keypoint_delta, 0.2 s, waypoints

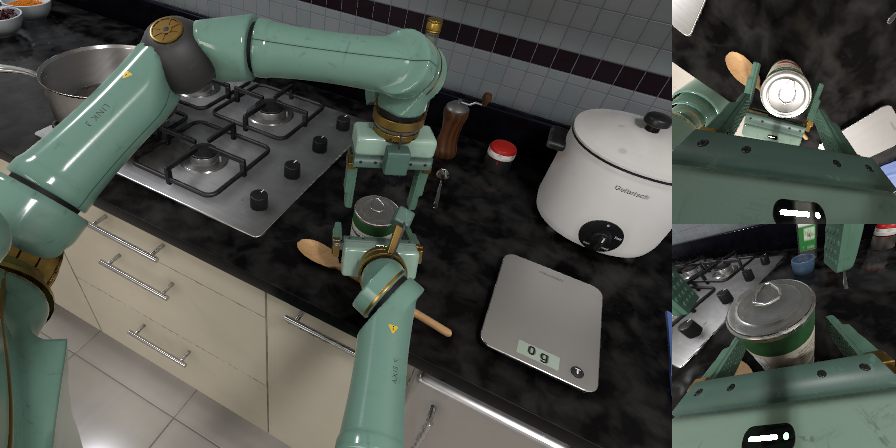R 114 505 535, 2 34 94, 100 -1 -1, 110. L 112 417 518, 0 100 -1, 100 0 6, 90. Camera 1455, 7 68 73, 100 -10 0

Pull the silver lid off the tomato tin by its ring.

R501501500498497499498499501 L500500500500500500500500501
